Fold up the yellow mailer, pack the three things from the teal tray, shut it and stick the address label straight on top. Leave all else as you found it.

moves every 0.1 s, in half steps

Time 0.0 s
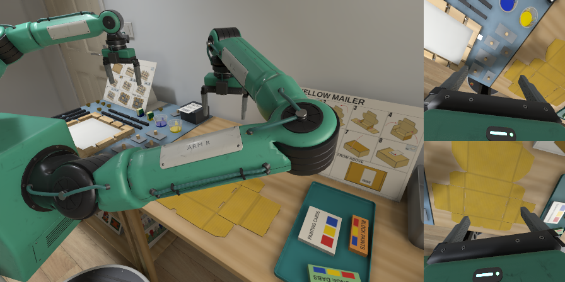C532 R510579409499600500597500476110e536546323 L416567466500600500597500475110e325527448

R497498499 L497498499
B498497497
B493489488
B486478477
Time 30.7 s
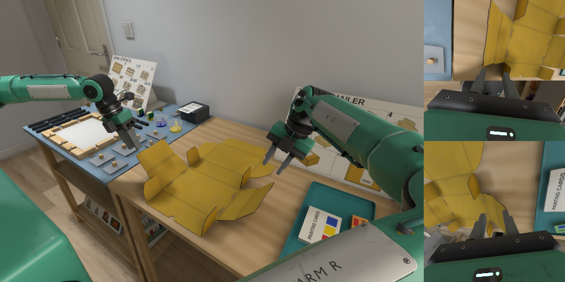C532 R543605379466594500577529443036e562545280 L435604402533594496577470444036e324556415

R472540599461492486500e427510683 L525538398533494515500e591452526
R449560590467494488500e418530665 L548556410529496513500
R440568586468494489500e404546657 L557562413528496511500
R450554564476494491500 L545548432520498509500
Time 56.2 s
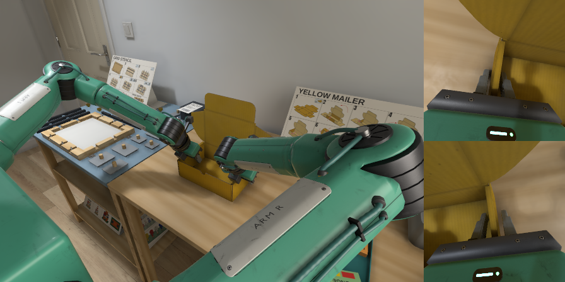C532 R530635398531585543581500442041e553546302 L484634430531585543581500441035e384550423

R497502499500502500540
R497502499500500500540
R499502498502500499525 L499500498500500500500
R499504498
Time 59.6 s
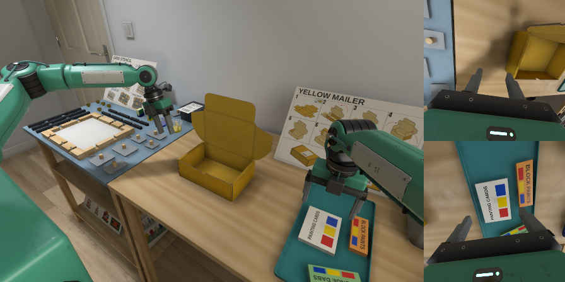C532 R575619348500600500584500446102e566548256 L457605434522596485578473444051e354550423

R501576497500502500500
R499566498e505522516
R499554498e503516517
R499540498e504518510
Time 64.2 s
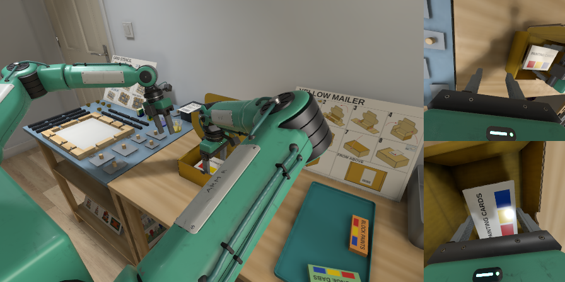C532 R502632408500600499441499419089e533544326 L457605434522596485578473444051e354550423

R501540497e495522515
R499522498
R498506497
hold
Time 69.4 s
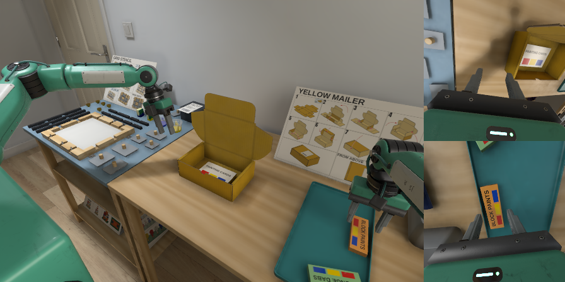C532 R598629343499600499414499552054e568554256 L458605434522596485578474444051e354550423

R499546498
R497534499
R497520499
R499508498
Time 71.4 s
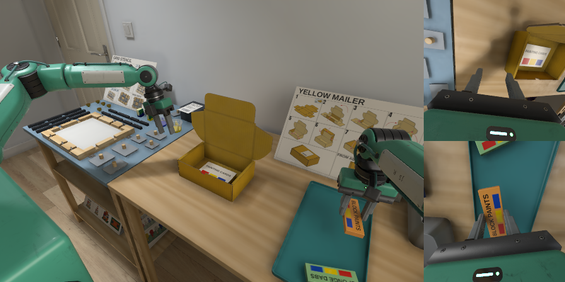C532 R588620347500600500405500531039e567550257 L458605434522596485578474444051e354549423

R386468551498432501500e491478543
R386478551501430502500e491484547
R384482552501430502500e490486553
R384482555500432500500e488488564
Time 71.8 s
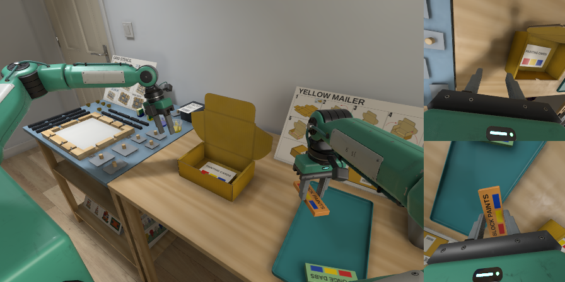C532 R563614358500600499402500479039e565545266 L458605434522596485578473444051e354550423

R386488558500438500500e482486574
R389490563501446502500
R393494570501458502500
R398500574500468500500
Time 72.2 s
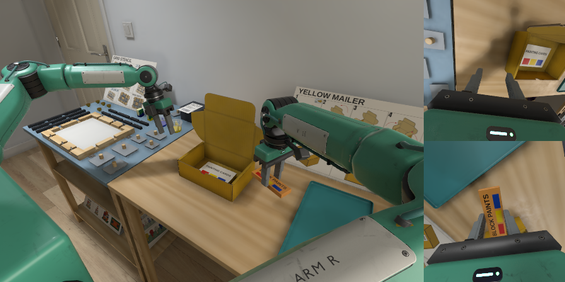C532 R539612372500600499418500442039e560542283 L458605434522596485578473444051e354550423

R401502579500474500500e458496603
R402504581500478500500e450498603
R403504583500478500500e447506601
R404504580501478502500e441510599
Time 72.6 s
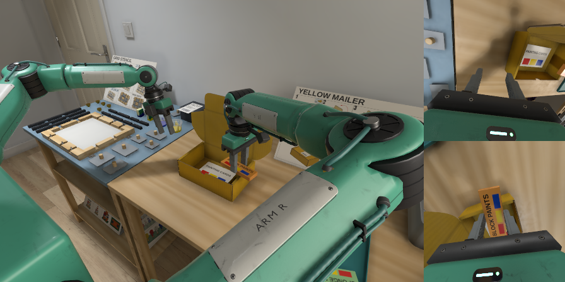C532 R518614390501600498430499428039e550542305 L457605434522596485578473444051e354550423

R404502580503478501500
R409502574503480501500
R444500546502486499500
R481500514
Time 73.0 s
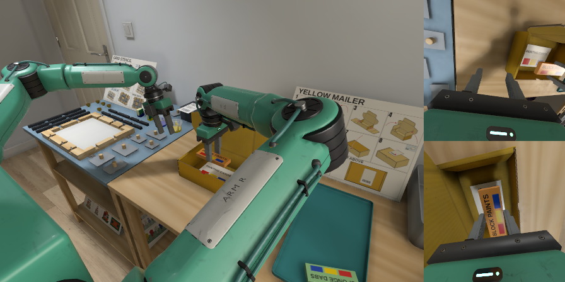C532 R500615405501600499441499419039e538544321 L457606434522596485578473444051e354550423

hold
hold
hold
hold
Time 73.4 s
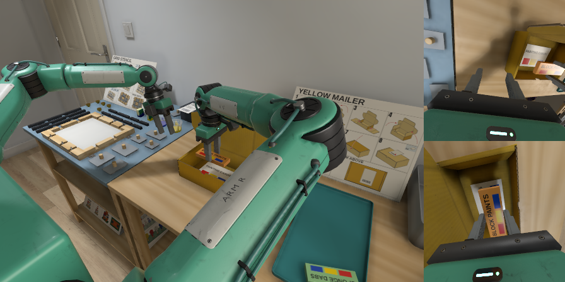C532 R500615405501600499441500419039e538544321 L457605434522596485578473444051e354549423

R505512504
R510528508
R509546506
R504554502
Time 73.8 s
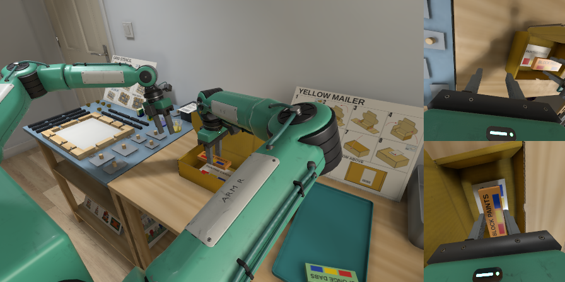C532 R502621407501600499441500419039e537548323 L457605434522596485578473444051e354550423

R499556498
R498554497
R501538497
R501522497
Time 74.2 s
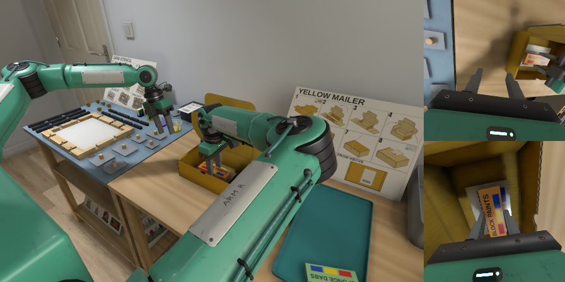C532 R502632407501600499441500419039e538554324 L457605434522596485578473444051e354550423

R501508497
hold
hold
R501498497500500500518
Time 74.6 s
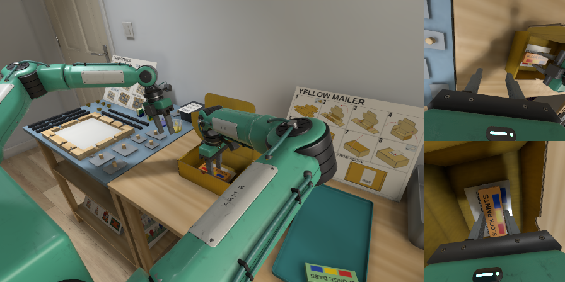C532 R502633407501600500441500419039e538554324 L457605434522596485578473444051e354549423

hold
hold
hold
R498482497
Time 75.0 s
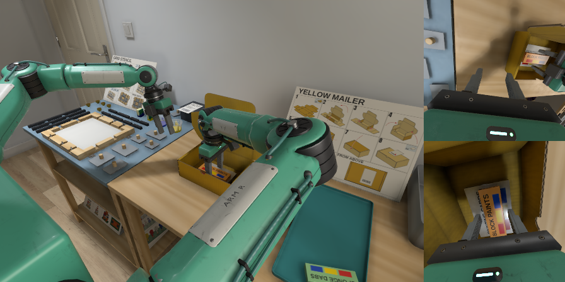C532 R502633407501600500441500419057e538554324 L457605434522596485578473444051e354550423

R497454495e495474496
R499434494
R499428494
R503436482
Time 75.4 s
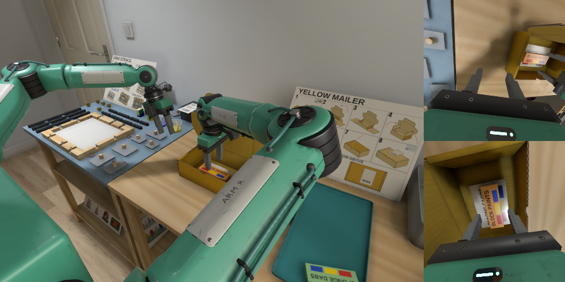C532 R501622406501600500441500419057e538548322 L457605434522596485578473444051e354550423

R515446463
R540460443498498501500
R570478427498494501500
R591492419500492500500e561498416
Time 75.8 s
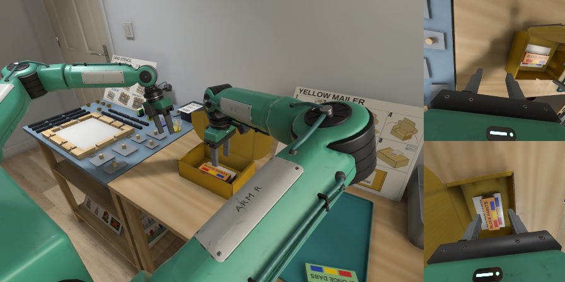C532 R509613395501600499443500418057e546543311 L457605434522596485578473444051e354550423

R596496415500492500500e559500408
R593494415500490500500e553504407
R592496416498490501500e547510408
R589496412498490501500e542512404
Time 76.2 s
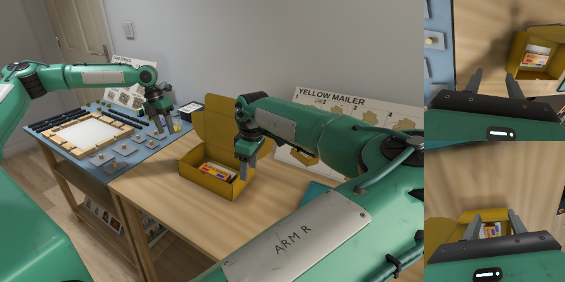C532 R530613378500600500449500414057e558543290 L457605434522596485578473444051e354550423

R585496406500488500500e537514400
R577496399499486498500e532516396
R566498394497484499500e526518393
R560498391498484501500e518520388
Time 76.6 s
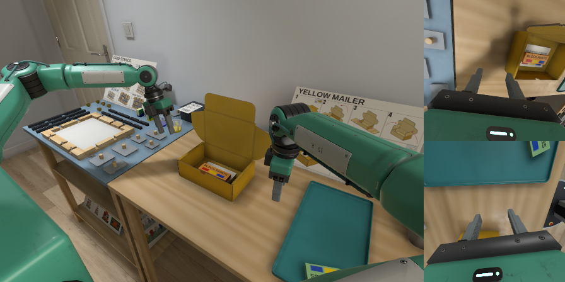C532 R547612356500600500458500409057e565546266 L458605434522596485578473444051e354550423

R556498388500482500500
R554498385499482498500
R552498386497482499500
R552498386497482499500
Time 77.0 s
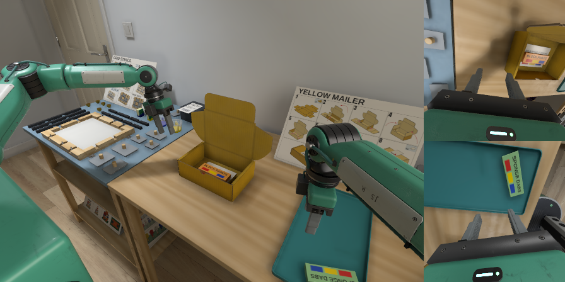C532 R559612332500600500471500404057e567553240 L458605434522596485578473444051e354550423

R555498387500482500500e483536391
R540498412500486500500e483530419
R518498456
R504498491497498499500
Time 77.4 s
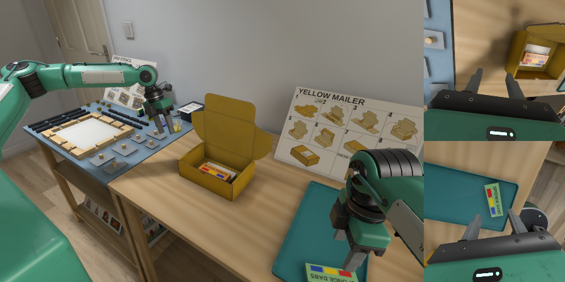C532 R567612314500600501481501402057e563560221 L458605433522596485578474444051e354550423

hold
hold
hold
hold
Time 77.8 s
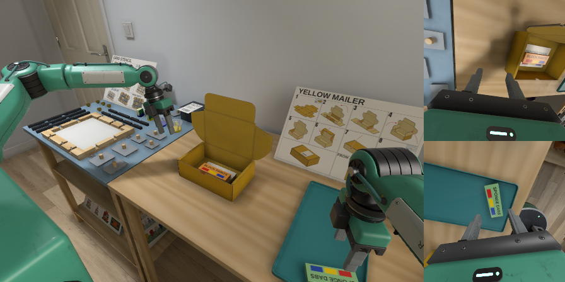C532 R567612315500600500481500402057e564560222 L458605434522596485578474444051e354550423

R496496500
hold
hold
hold
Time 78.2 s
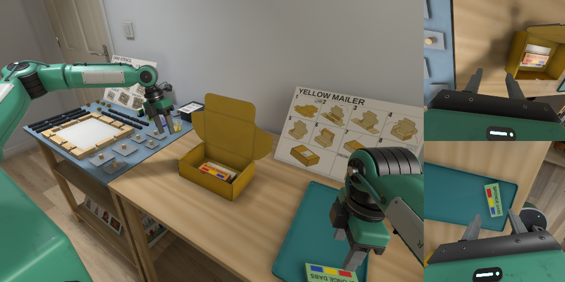C532 R567612315500600500481500402057e564560222 L458605434522596485578473444051e354550423

R499532498500500500503
R499564498
R501578497
R501576497
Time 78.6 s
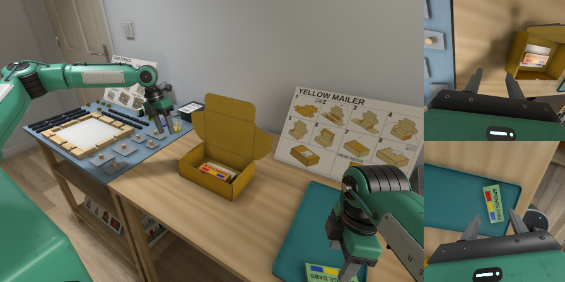C532 R567623315500600499481499402060e564563222 L458605434522596485578474444051e354550423

R498566497
R497552499e504504510
R497540499
R499528498
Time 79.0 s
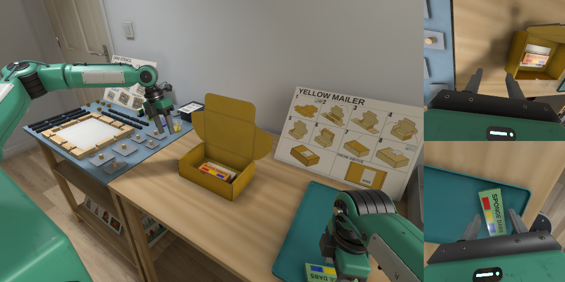C532 R567636315500600499481499402060e565565223 L458605434522596485578474444051e354550423

R499514498
hold
R497498499
hold
R497498499500500500472
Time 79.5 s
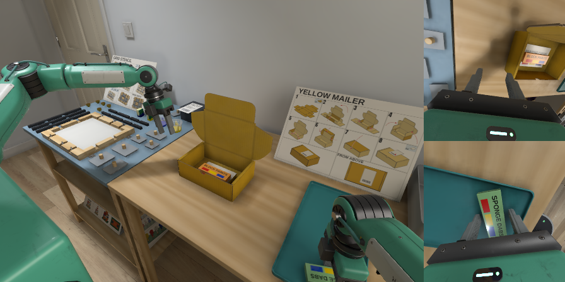C532 R567638314500600500481500402060e565565223 L458605434522596485578473444051e354550423

hold
hold
hold
hold
hold
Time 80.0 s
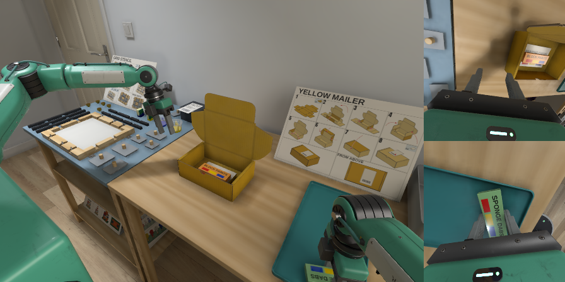C532 R567638314500600499481500402040e565565223 L458605434522596485578473444051e354550423

R499478498500500500490
R498454504500502500500
R488426526500506500500
R476410552500510500500e510458550
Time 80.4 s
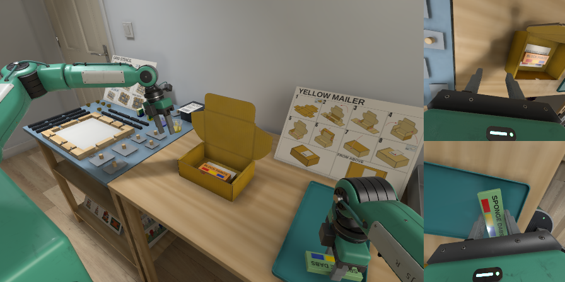C532 R566626318500600500478500402040e565563224 L458605434522596485578474444051e354550423

R463422581499514498500e513446583
R457444602499518498500e513446609
R451466612500520500500e509454621
R452476614503520501500e501464621
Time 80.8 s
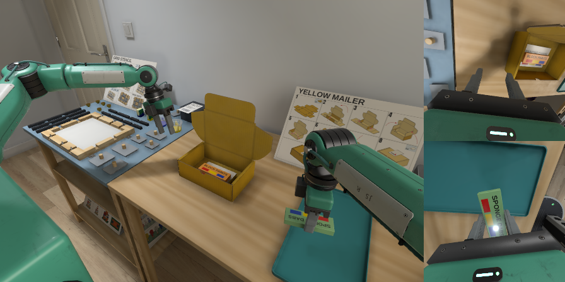C532 R557616340500600499465499406040e567552245 L458605434522596485578474444051e354550423

R450480613502520499500e494470624
R447482612502520499500e485472622
R439486610502518499500e479480623
R430490604503514501500e472482615
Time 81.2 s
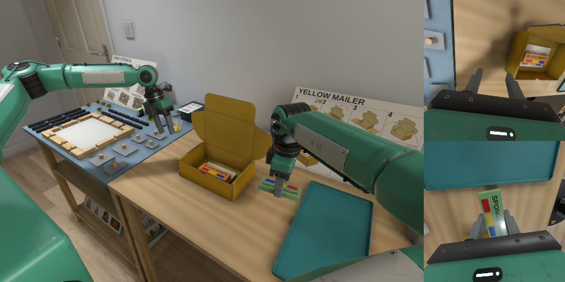C532 R545613364500600499452499412040e564546271 L458605434522596485578473444051e354550423

R419494594503512501500
R412500587502510499500
R406502583502508499500
R405502582503506501500e450496603
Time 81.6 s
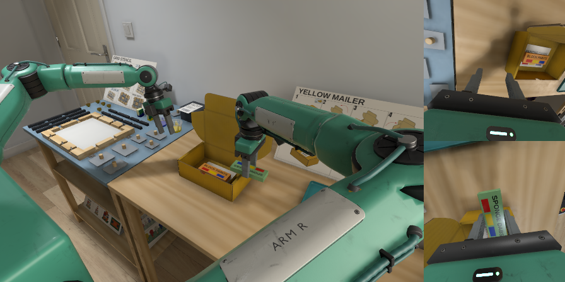C532 R526613384501600499446499416040e556544294 L457605434522596485578473444051e354550423

R404504580501506502500e444498600
R403504578500506500500e437502600
R405504579502506499500e434508595
R409502574503506501500e433510586
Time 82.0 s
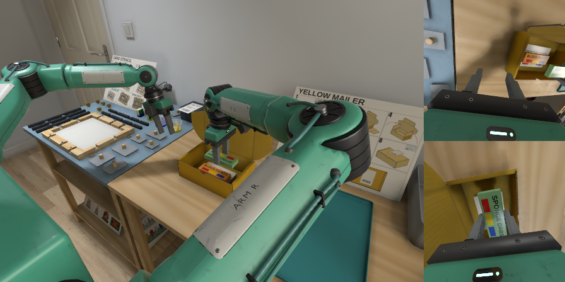C532 R505614401500600499442499419040e543543315 L457605434522596485578473444051e354550423

R444502543
R482500513
hold
hold
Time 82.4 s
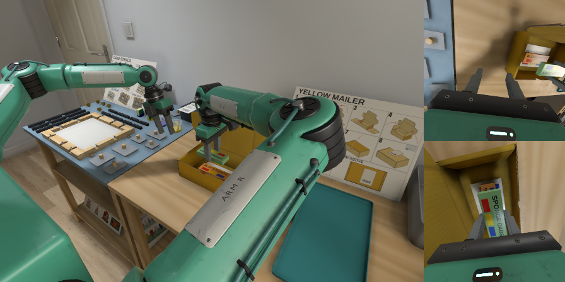C532 R500615405500600499441499419040e537544321 L458605434522596485578473444051e354549423

hold
R499498498
R503502501
R509508506
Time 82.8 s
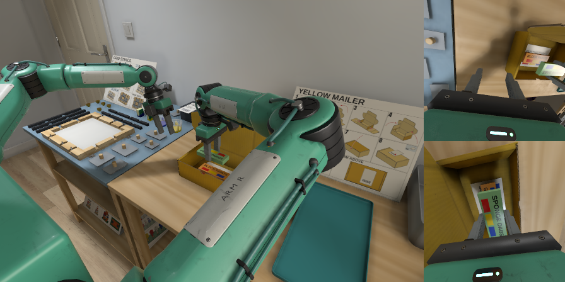C532 R500615406500600499441499419040e537544321 L457605434522596485578473444051e354550423

R509524506
R504542502
R502556499
R501558497
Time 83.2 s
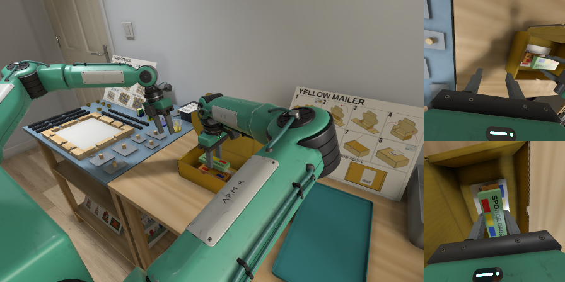C532 R501625407500600499441499419040e538549323 L457605434522596485578473444051e354550423

R501548497
R501530497
R499514498
hold
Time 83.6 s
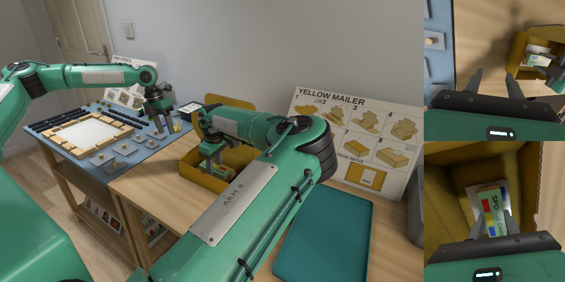C532 R501631407500600499441499419040e538553324 L457605434522596485578473444051e354550423

R501498497
hold
R501498497
hold
hold
R502498496
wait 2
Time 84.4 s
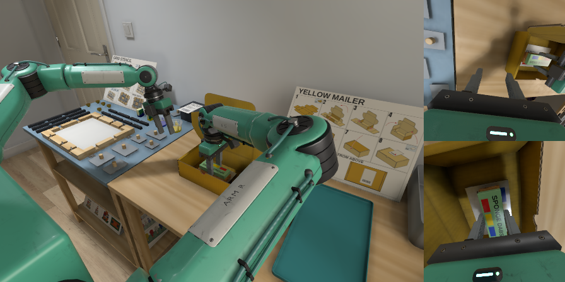C532 R502631407500600499441499419040e538553324 L457605434522596485578473444051e354550423

hold
R501500497500500500514 L512470509508534490503
R501494497 L525444522515566479500
R498472497 L530434526519578474500e518504503
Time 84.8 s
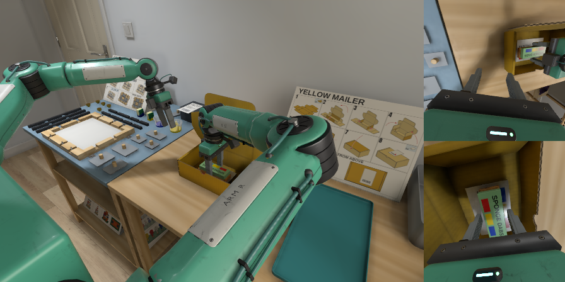C532 R502631407500600499441499419054e538553324 L461598437527595484554471421054e355550423

R497450495 L530440526518578472500e521506504
R496438493 L531446528518576472500e529510506
R500438488 L532456530519578474500e535516507
R509446473 L533468531521578473500e543522509
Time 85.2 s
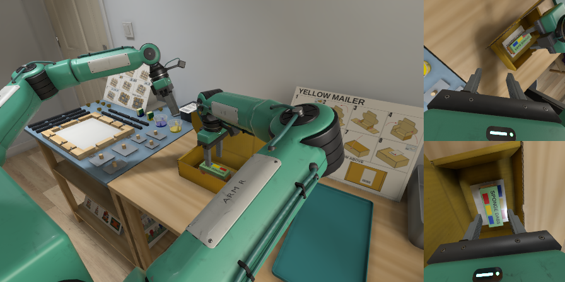C532 R501618405500600499441500419054e538547322 L467587444535591479496479402054e360552424

R524450455 L535478530520578471500e546520507
R543438448 L535484530520578471500
R559424450e530464442 L532486530519572474500
R566418450 L520494518512546485500
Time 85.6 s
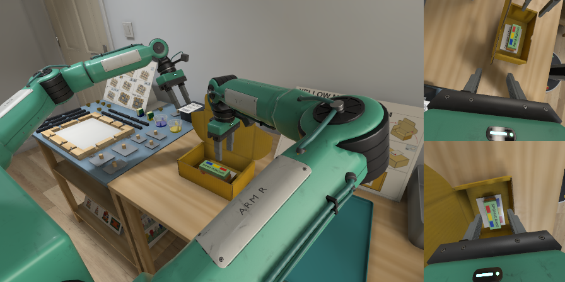C532 R511604395500600500441500419054e545540310 L474585451539587470443497418054e370556425

R567420452
R571420459501500502500 L499498498502502499500
R574422471503500505500 L498498497
R581432498508500514500
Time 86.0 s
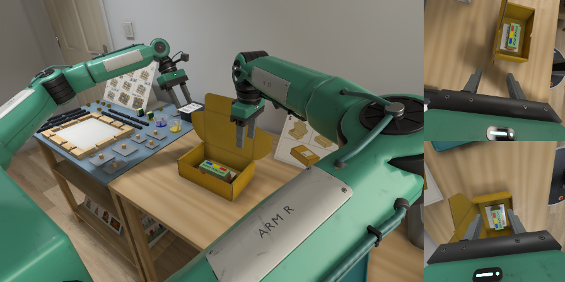C532 R527588388497600502441500419054e551535297 L474585451539587470441499419054e372557426

R585442523513500520500
R585454544515500524500
R579464552517500525500e498524527
R548480536512500516500
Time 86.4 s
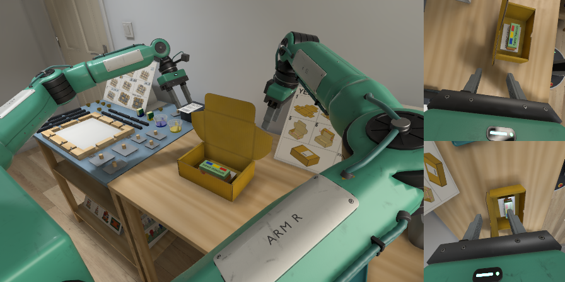C532 R545579398479597513441498419054e553539298 L475585451539587470441498419054e372557426

hold
L498496497
hold
hold
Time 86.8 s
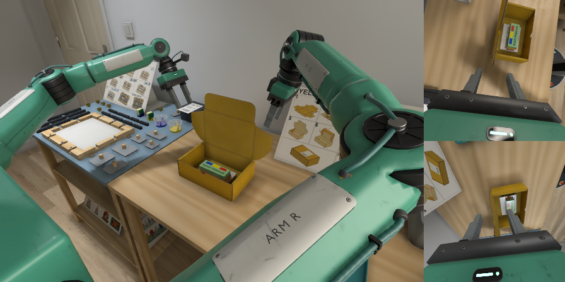C532 R545578398479597514442499419054e552539298 L475584451539587470441499419054e372556426

hold
hold
R497498499
hold
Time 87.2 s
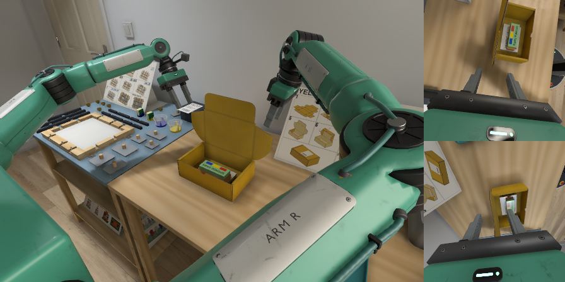C532 R545578398479597514442499419054e552539298 L475585451539587470441499419054e372557426

hold
R499500498
hold
R500512504 L507508496
R502536515 L518526491500502500500
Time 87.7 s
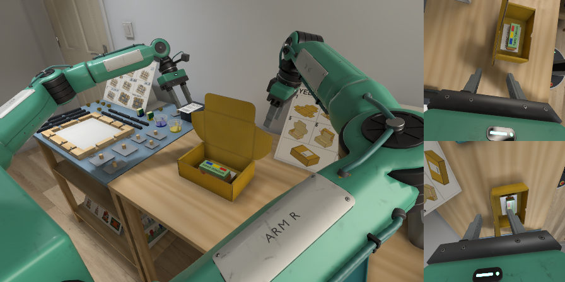C532 R545579399479597514442499419054e552540299 L475585451539587470441499419054e372557426

R500554519500498500500 L525542487500504500500
R495558515 L526548484
R490554506 L521548480
R486548504 L518542480e513520502
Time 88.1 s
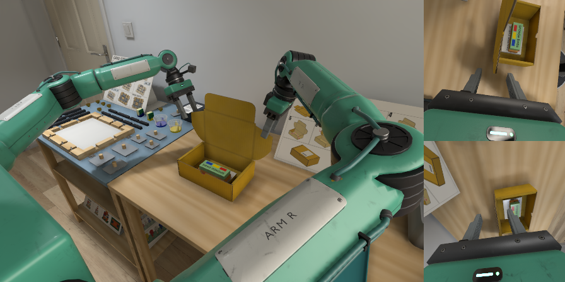C532 R544592403479597513442498418054e553546302 L481595448538587469440498420054e375562426

R489534502 L513532483e513514502
R496516500 L506514491e509502499
Le509500499
hold
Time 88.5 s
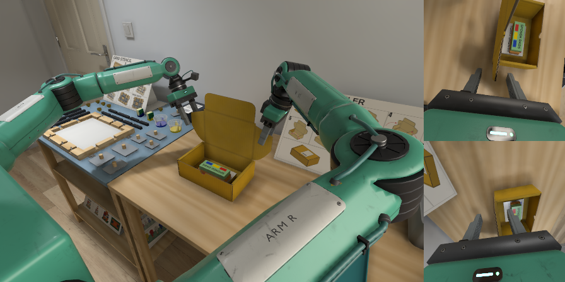C532 R543597403479597513442499418054e553548302 L482600446538587469440498420054e376563426

hold
hold
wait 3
R498498497500500500460 L499498498500500500460
R498498497500500500460 L499498498500500500460
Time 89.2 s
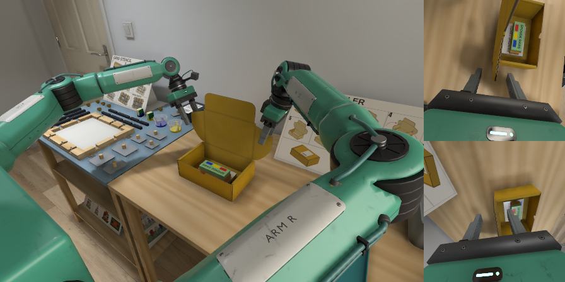C532 R543597403479597513442499418048e553548302 L482600446538587469440498420048e376563426

R499498498500500500460 L499498498500500500460
R501498497500500500474 L499498498500500500474
R499498498
hold
hold
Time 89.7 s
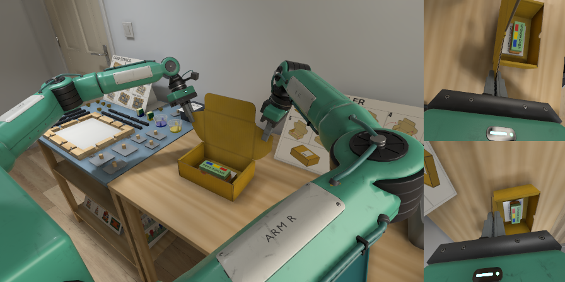C532 R543597403479597513442498418002e553548302 L482600446538587469440498420002e376563426

hold
R495498491500526500500 L493498485500474500500
R489498486502554499500 L487498475500446500500
R480498482502576499500e508470467 L486496462502426499500
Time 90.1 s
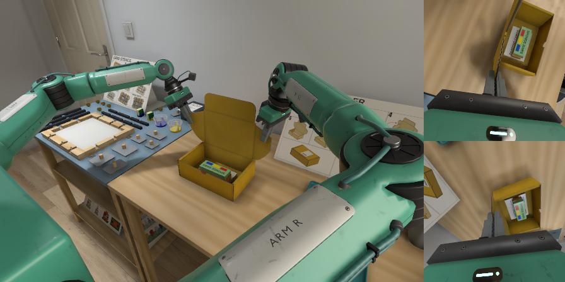C532 R541596401483597518423499436002e555546299 L481600443545587481463499407002e369562426

R476498484500588500500e500460474 L490496457500414500500e445454491
R472498489500590500500e492458486 L498496454498412501500e473436486
R473496493500588500500 L503496456498414501500
R473498498500586500500 L511496456499414503500
